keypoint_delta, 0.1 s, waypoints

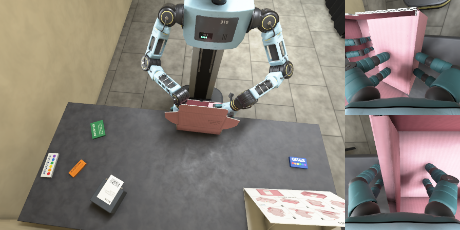R 22 1042 549, 0 100 0, 99 0 -13, 87, tips 18 -50 131, 19 53 131, -19 54 131, -19 -50 131. L 233 990 521, -44 90 6, 89 45 -12, 44, tips 19 30 114, 19 -30 114, -19 -32 115, -19 30 114. Base. Camera 1807, -2 88 47, 100 3 0

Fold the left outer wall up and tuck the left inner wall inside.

R503508501505496500476502503t500500500i500493502m500491502r500500500 L495511501514504499504506500t500501501i500500500m500500499r500500500 B500500500
